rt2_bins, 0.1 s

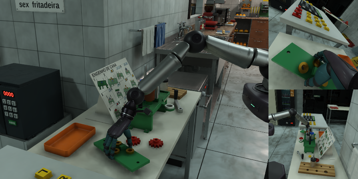R 697 189 777, -11 9 -99, 72 70 -2, 84, tips 16 1 125, 21 100 126, 4 100 126, -13 100 122, -28 98 105. Base. Camera 591 1088 1380, 6 -94 -34, -100 -7 1

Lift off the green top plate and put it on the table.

0 128 128 124 128 128 129 71 128 128 128 128 128 128 128 128 128 128 128 128 128 128 128 128 128 128
